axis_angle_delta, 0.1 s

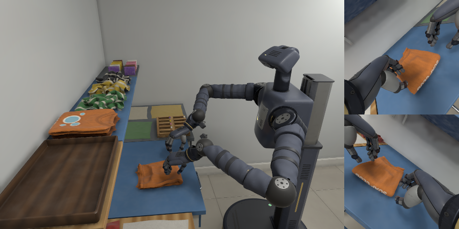R 560 88 874, 15 24 -96, 90 37 23, 31, tips 15 24 124, 21 70 126, 4 70 125, -13 71 122, -28 72 109. L 549 255 877, 17 -15 -97, -96 19 -20, 26, tips 15 -27 124, 21 -67 126, 4 -67 125, -12 -68 121, -27 -70 109. Base. Camera 461 1144 1556, 10 -91 -41, -100 -9 -2

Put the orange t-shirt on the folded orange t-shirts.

right position: 0.3 1.4 -0.9; rotation: 0.32 0.29 -0.90 1.7; gripper: 3.1; thumb: 0.0 0.0 0.0; index: 0.0 -0.1 0.1; middle: 0.0 0.0 0.0; ring: 0.0 0.0 0.0; little: 0.0 0.0 0.0
left position: -1.0 0.2 -0.8; rotation: -0.24 0.02 0.97 8.2; gripper: 2.6; thumb: 0.0 0.0 0.0; index: 0.0 0.1 -0.1; middle: 0.0 0.0 0.0; ring: 0.0 0.0 0.0; little: 0.0 0.0 0.0
